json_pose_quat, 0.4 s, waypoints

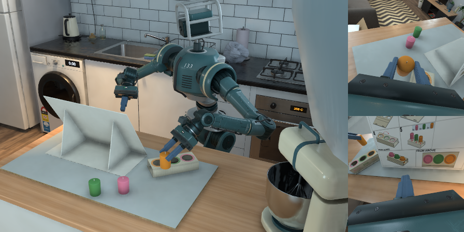R 454 -7 148, 52 63 -57, 77 -64 -1, 0. L 487 453 135, 81 -6 -58, -8 -100 -1, 43. Base. Camera 1121 1505 869, -49 -77 -42, -85 53 1
{"right": {"position": [0.454, -0.007, 0.148], "rotation": [0.198, -0.804, -0.373, -0.418], "gripper": 0.000}, "left": {"position": [0.487, 0.453, 0.135], "rotation": [0.013, 0.889, -0.039, 0.456], "gripper": 0.043}, "base": [0.000, 0.000, 0.000]}

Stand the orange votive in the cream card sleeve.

{"left": {"rotation": [0.014, 0.889, -0.039, 0.457], "gripper": 0.033}, "base": [0.000, 0.000, -0.013]}
